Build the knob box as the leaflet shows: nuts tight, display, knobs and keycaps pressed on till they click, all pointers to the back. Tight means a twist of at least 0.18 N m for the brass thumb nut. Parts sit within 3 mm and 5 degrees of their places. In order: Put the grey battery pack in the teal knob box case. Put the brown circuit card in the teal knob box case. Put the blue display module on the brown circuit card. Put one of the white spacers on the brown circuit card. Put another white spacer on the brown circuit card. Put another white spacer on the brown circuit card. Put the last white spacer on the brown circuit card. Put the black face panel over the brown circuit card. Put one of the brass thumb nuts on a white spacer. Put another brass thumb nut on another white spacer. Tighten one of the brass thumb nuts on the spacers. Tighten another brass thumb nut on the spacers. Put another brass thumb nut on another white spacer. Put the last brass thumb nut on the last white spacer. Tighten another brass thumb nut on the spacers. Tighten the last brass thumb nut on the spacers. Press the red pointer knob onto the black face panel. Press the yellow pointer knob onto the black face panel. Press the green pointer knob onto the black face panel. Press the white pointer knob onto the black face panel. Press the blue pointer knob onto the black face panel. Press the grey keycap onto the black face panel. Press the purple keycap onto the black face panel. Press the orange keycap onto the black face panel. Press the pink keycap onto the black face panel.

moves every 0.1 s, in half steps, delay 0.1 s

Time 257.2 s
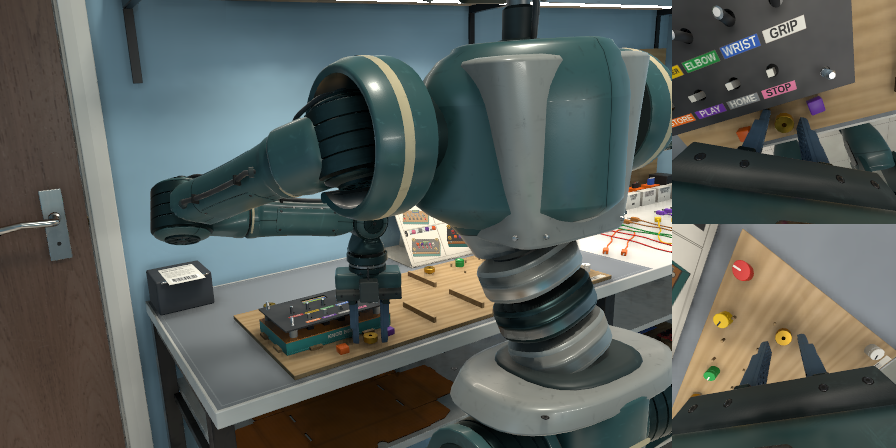C513 R605600576501600501597499476038e650524520 L507606475500600500600500498038e440537446

L500500500
hold
hold
hold
L500488500
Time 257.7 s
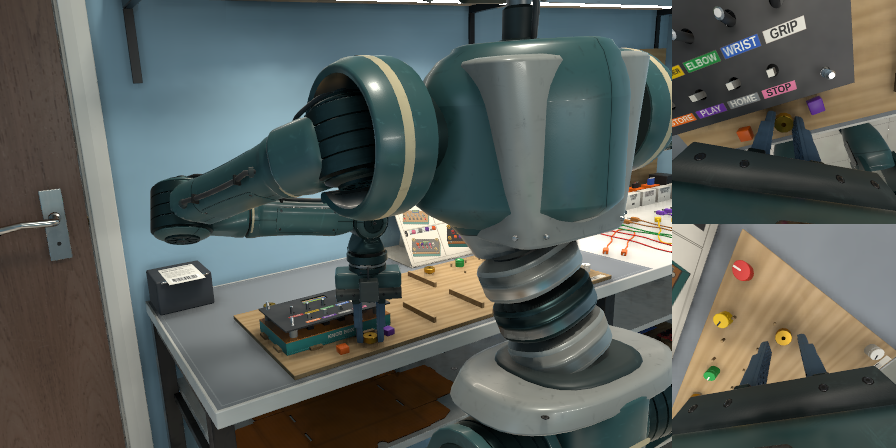C513 R605599576501600501597499476038e650524520 L507605476500600500600500498025e440537446

L500472500
L500454500
L496444499500494500500
L477440498500474500500e478462485
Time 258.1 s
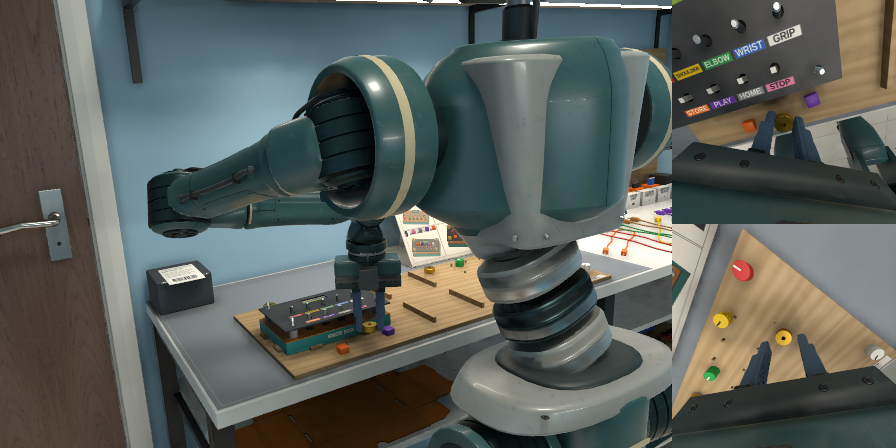C513 R605600576501600501597499476038e650524520 L507599475500600500600500499025e439534446

L457444496499452499500
L437456494499428499500
L425472494500414500500
L415480493500406500500
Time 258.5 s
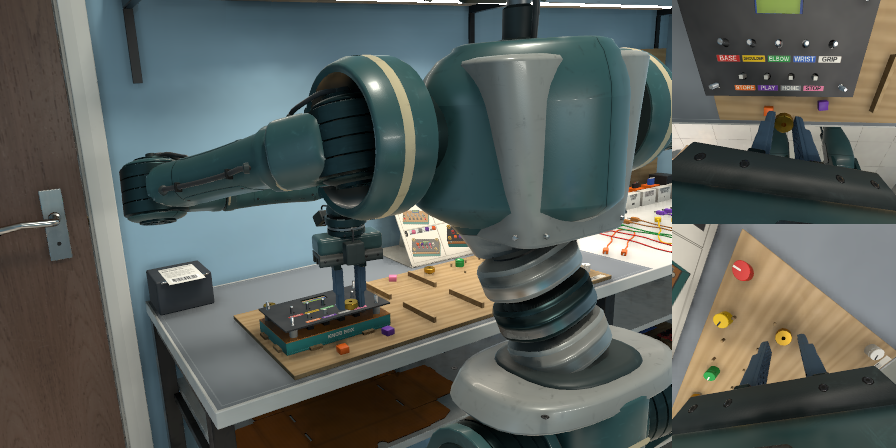C513 R605600576501600501597499476038e650524520 L497588475500600500593500538025e433528439

L415482493499406501500
L418482493499406501500
L425484494499414501500e480482433
L443494494500436500500e489486452
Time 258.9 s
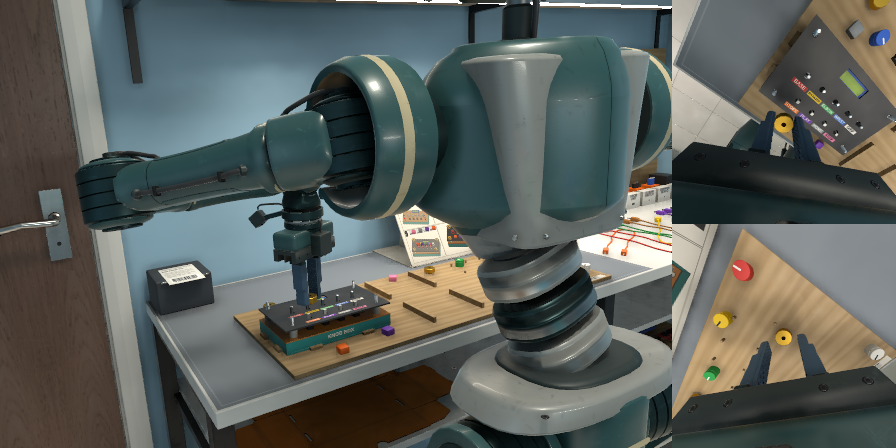C513 R605600576501600501597499476038e650524520 L479585473500600499548501588025e427525422

L464504497501462501500e494494471
L484506499500482500500
L496502502500494500500
hold
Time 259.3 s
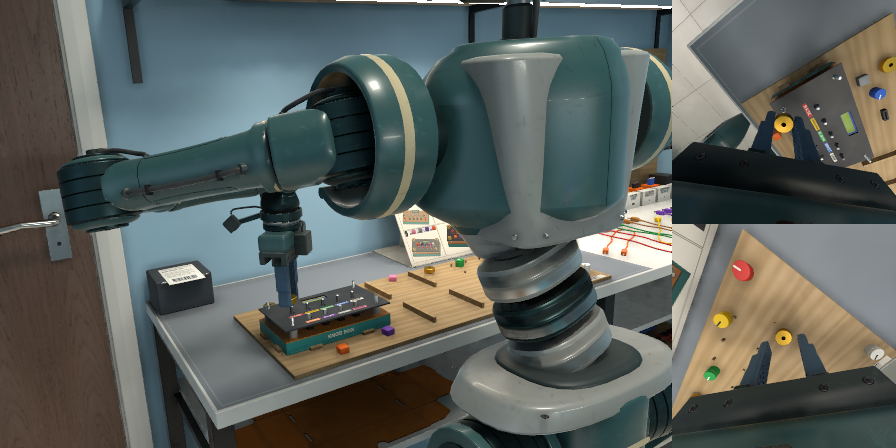C513 R605599576501600501597499476038e650524520 L473585472500600499524501597025e425524415

hold
hold
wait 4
L503518497
L506532497
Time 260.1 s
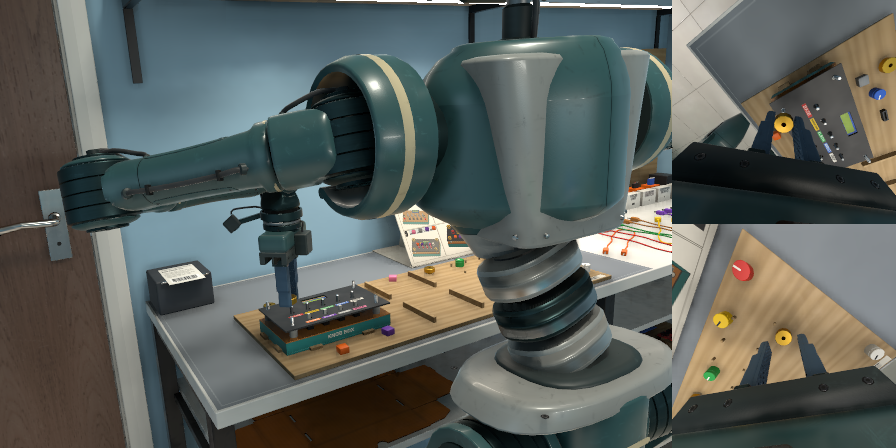C513 R605600576501600501597499476038e650524520 L473585472500600500525500597025e425524415

L504530498
L501516501501500501500
L500510500
L500510500
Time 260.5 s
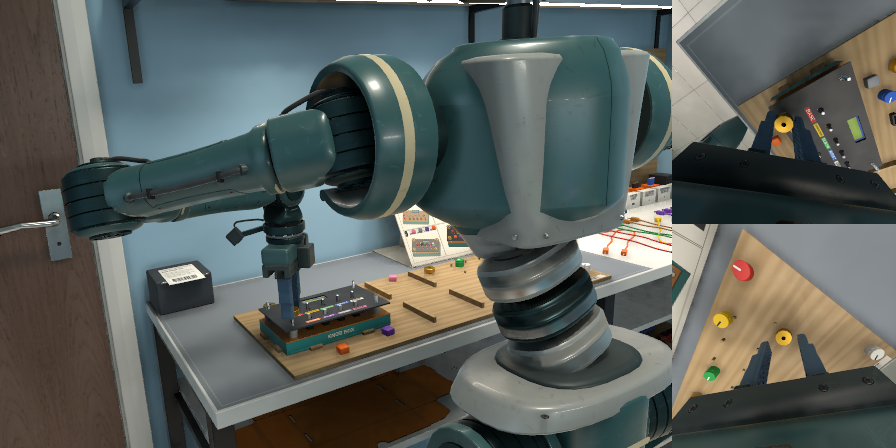C513 R605600576501600501597499476038e650524520 L473590472500600500524500597025e426526415

L500516500
L501518499
L501512499
hold
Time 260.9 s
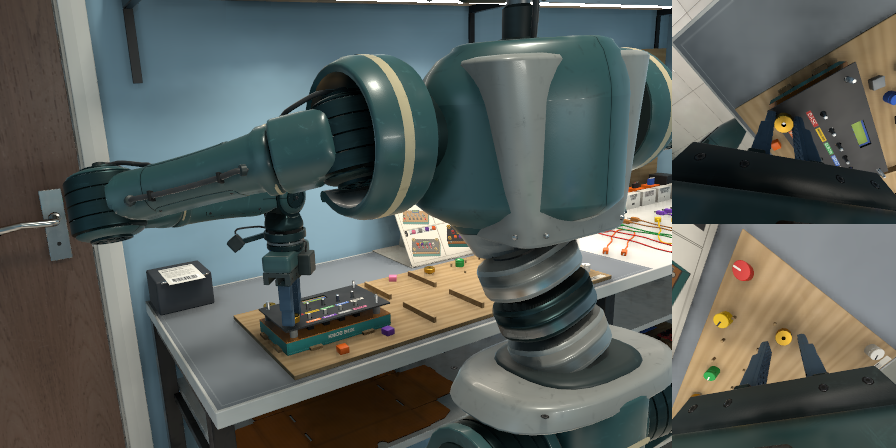C513 R605600576501600501597499476038e650524520 L473593472500600500525500597025e426527415

hold
R474498496
R447496490
R414496484
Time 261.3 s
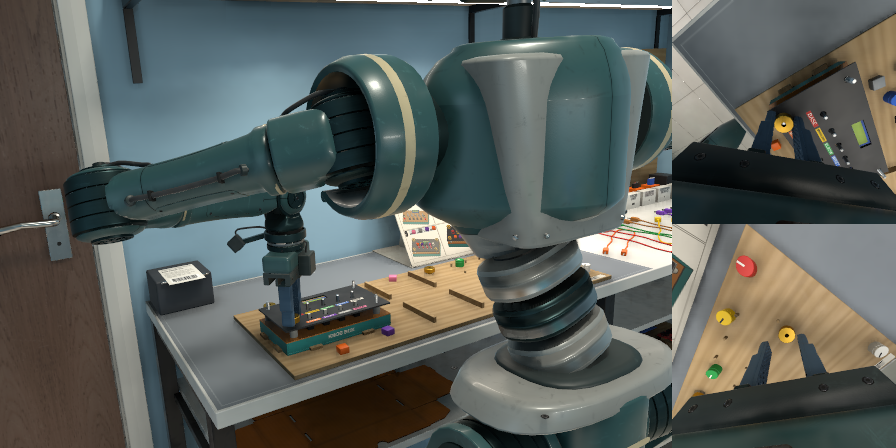C513 R601599576501600501597499476038e650524521 L473593472499600500525500597025e426527415

R393496481
R379494479
R379492479
R379492479e424510536
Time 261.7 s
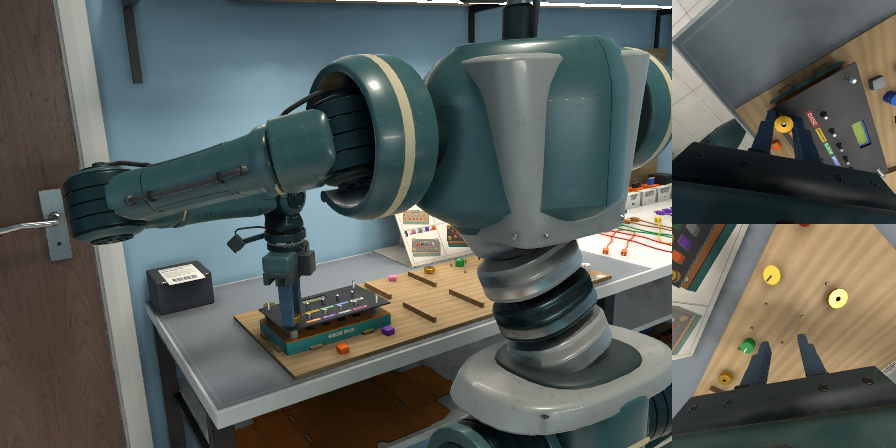C513 R579598572501600501597499476038e640527527 L473593472499600500525500597025e426527415

R381494479
R383496480
R393502481
R426510487500500500500
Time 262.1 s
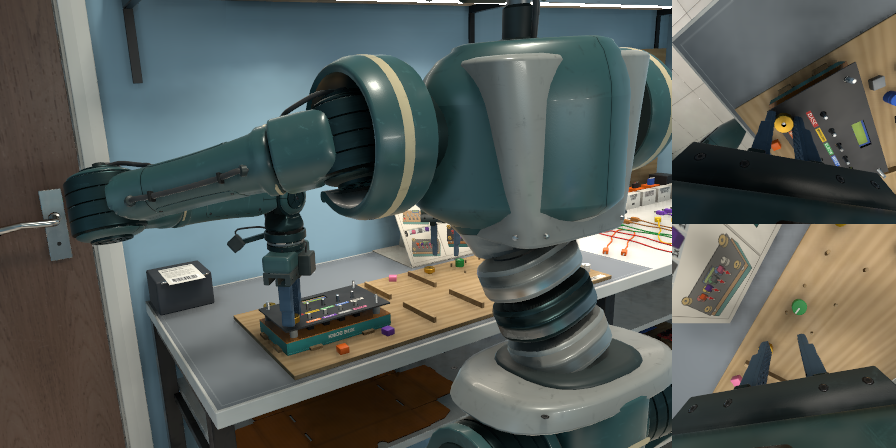C513 R554597567501600501597499476038e623530533 L473593472499600500525500597025e426527415

R461516492
R486512498
hold
R500500500
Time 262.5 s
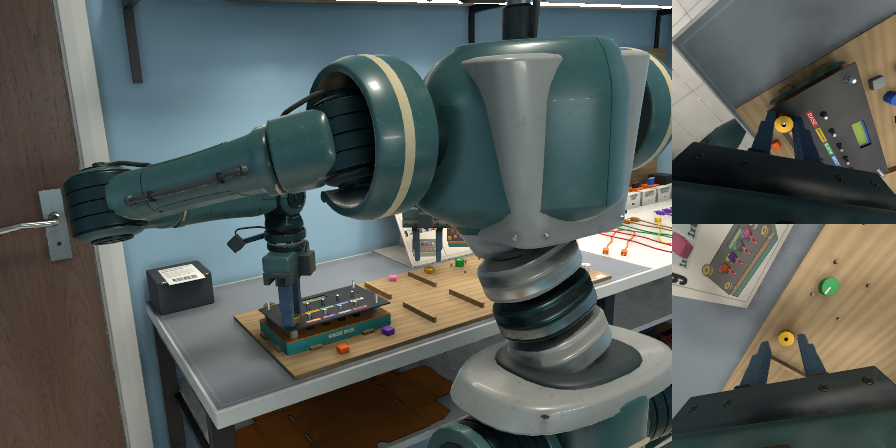C513 R546599566501600501597499476038e614532535 L473593472499600500525500597025e426527415

hold
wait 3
R503514497500498500500
R504526496
R504532496
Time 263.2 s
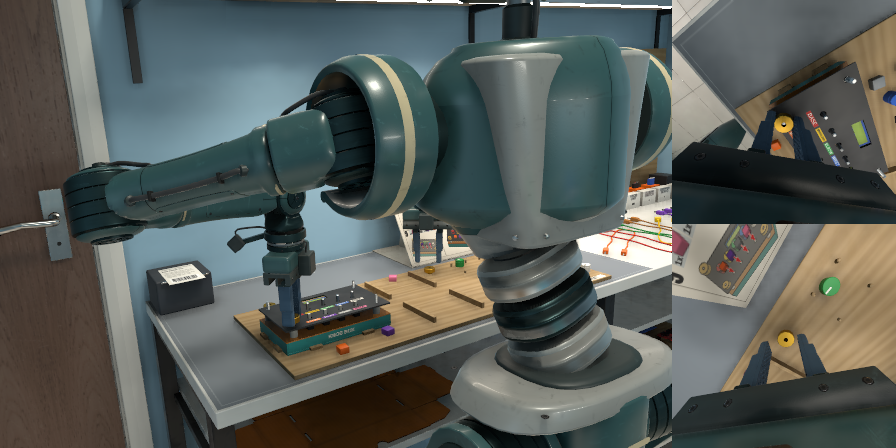C513 R547601565501600501597499477038e614532535 L473593472500600500525500597025e426527415

R501528499
R500520500
R500510500
hold
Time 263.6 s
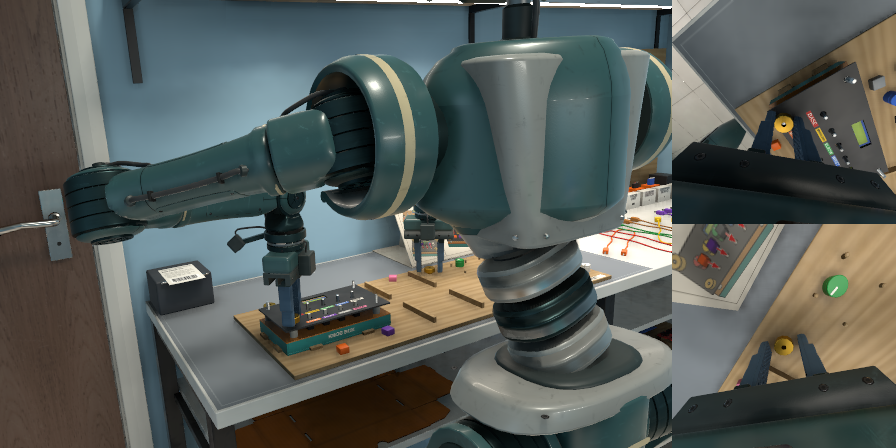C513 R547606565501600501597499477038e614535534 L473593472499600500525500597025e426527415

hold
R499500501500500500462
hold
R500500500
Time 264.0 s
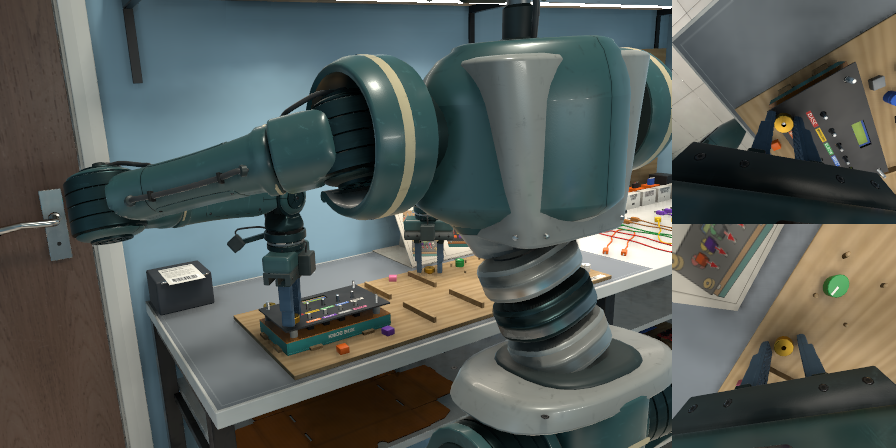C513 R547607565501600501597499477032e613535534 L473593472499600500525500597025e426527415

hold
hold
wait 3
R500486500
R499472499500498500500
